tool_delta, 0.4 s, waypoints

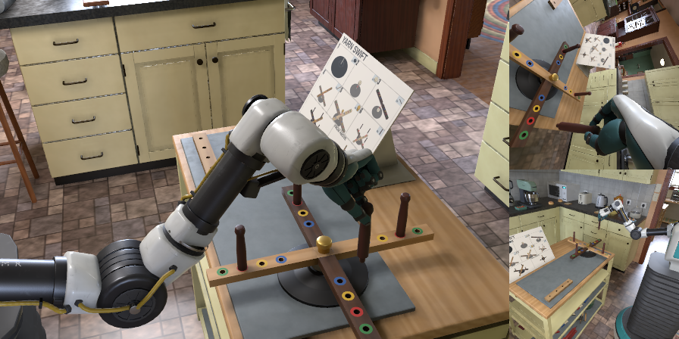R 153 536 688, 54 83 -9, 16 0 99, 3, tips 17 34 124, 16 58 125, 7 45 63, -10 43 56, -21 40 52. Base. Camera 841, -2 55 84, 100 3 0

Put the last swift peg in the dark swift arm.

R544503566501500499497t502516495i503484494m500500500r500499499l501500500 B500500500
